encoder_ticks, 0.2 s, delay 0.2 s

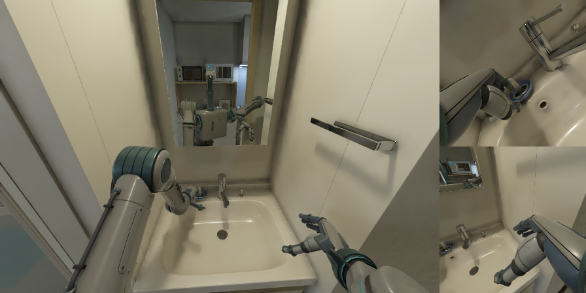R joints 144 56 55 143 39 59 -61, 462 -21 271, 29 64 -72, 95 -30 12, 93, tips 15 -10 122, 21 103 119, 4 105 123, -13 105 119, -28 101 98. L joints 132 16 -20 103 -22 37 1, 609 439 53, 34 13 -93, -87 -32 -37, 1, tips 15 -36 123, 22 -74 123, 5 -30 84, -8 -26 81, -16 -28 72. Torso joints 697. Camera 133 43 651, 81 42 -42, 46 -89 0
3689,2689,2670,3674,2494,2719,1358,93,15,-10,122,21,103,119,4,105,123,-13,105,119,-28,101,98,3555,2236,1823,3224,1800,2474,2064,1,15,-36,123,22,-74,123,5,-30,84,-8,-26,81,-16,-28,72,697

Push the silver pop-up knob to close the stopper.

3689,2689,2670,3675,2494,2720,1358,93,15,-10,122,21,103,119,4,105,123,-13,105,119,-28,101,98,3621,2103,1827,3272,1943,2458,2057,0,14,-42,121,22,-74,123,6,-29,83,-8,-26,78,-16,-28,74,697
